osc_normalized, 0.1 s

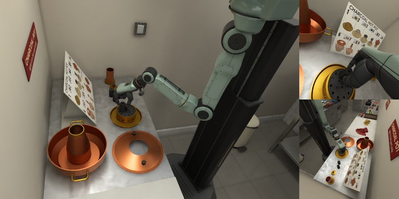R 416 -310 112, 1 0 -100, 75 -66 1, 16, tips 20 32 148, 20 81 150, 8 54 76, -13 51 67. Camera 824 536 942, -44 -63 -63, -87 47 14

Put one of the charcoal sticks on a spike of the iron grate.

[0.000, 0.000, 0.000, 0.000, 0.000, 0.000, 0.65, 0.000, -0.007, 0.000, 0.000, 0.006, 0.000, 0.000, 0.000, 0.000, 0.000, 0.000, 0.000]
